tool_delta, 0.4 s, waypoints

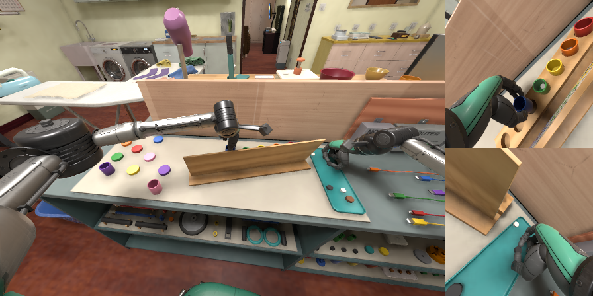R 401 452 378, 1 100 -9, -13 9 99, 5, tips 18 32 106, 19 60 108, 6 45 63, -10 42 56, -22 41 51. L 19 383 411, -10 99 2, -21 0 -98, 31, tips 15 -23 124, 24 -69 126, 6 -70 125, -10 -43 56, -22 -42 51. Base. Head 12 34. Camera 464, -2 68 73, 100 3 0

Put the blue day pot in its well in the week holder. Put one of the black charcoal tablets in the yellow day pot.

R500500500500500500495t501506497i501494498m500500500r500500500l500500500 L508501509500489500485t501487497i499508498m500505498r500500500l500500500 B500500500
